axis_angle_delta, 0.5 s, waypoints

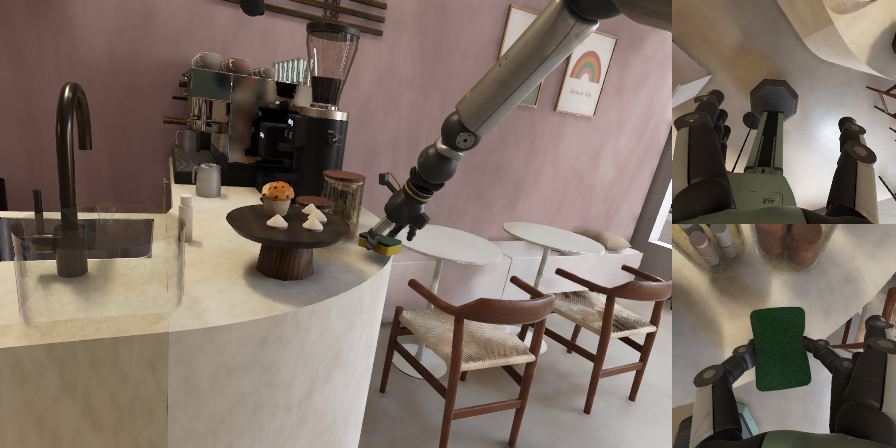R 483 -726 45, 43 -28 -86, -38 -92 11, 40, tips 0 -34 145, 23 92 138, 0 23 146, -23 89 139. L 479 -80 396, 0 0 -100, 0 -100 0, 126, tips 0 76 145, 23 -74 147, 0 -74 147, -23 -74 147. Camera 285 124 322, 33 -90 -28, -92 -38 13

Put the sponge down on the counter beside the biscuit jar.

right position: 0.6 -2.6 0.2; rotation: -0.04 0.00 -1.00 20.2; gripper: 2.5; thumb: 0.0 0.5 -0.1; index: 0.0 -0.3 0.1; middle: 0.0 -0.6 -0.1; ring: 0.0 0.0 -0.1
left position: 0.0 0.0 0.0; rotation: -0.80 -0.41 -0.44 0.1
